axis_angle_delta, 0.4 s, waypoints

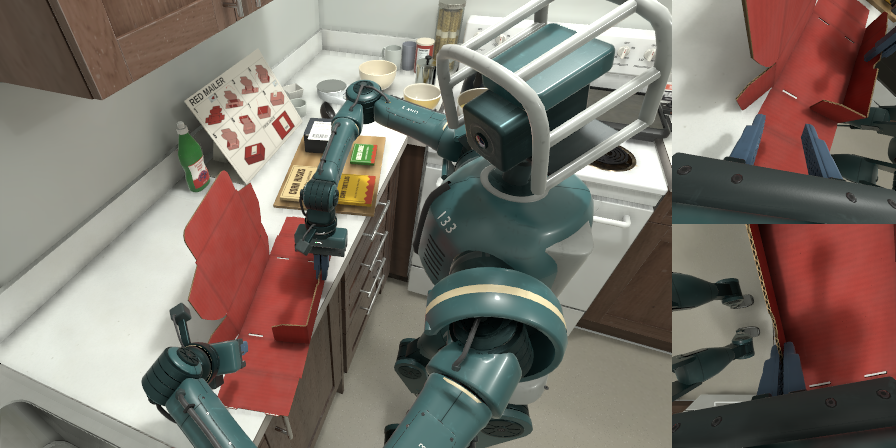R 365 -27 54, -1 18 -98, 100 6 0, 2. L 475 225 100, 6 -63 -78, -94 -30 17, 44. Base. Camera 170 554 788, 19 -70 -69, -97 -23 -3

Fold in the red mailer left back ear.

right position: 0.1 0.0 -0.6; rotation: -0.14 0.31 -0.94 0.5; gripper: 0.0
left position: 6.2 1.5 -1.9; rotation: -0.32 0.06 0.95 12.5; gripper: 5.0
base: 0.0 0.0 0.0
